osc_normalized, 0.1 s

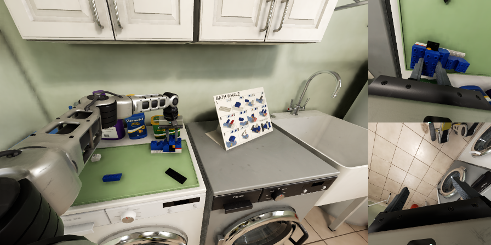R 278 -292 1087, 0 0 -100, 0 100 0, 110. L 536 437 929, 0 0 -100, -61 79 0, 30. Base. Head 36 29. Camera 113 53 1332, 71 52 -48, 59 -81 0

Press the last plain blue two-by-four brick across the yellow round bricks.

[0.000, 0.000, 0.000, 0.000, 0.000, 0.000, -1.00, 0.000, 0.000, 0.000, 0.000, 0.000, 0.000, 1.00, 0.000, 0.000, 0.000, 0.000, 0.000]
